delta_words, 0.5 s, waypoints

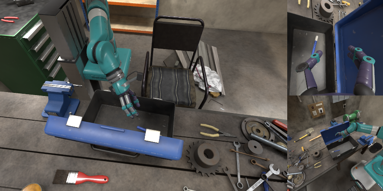R -16 483 293, 50 70 -50, -16 -49 -85, 60, tips 0 -38 122, 10 36 123, -10 37 123. Camera 728, 2 81 59, 100 -3 0

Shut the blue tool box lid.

R left 51 up 105 near 82 tipnear 18 cw 11 tipleft 18 open 1t500500500i500500500m500500500
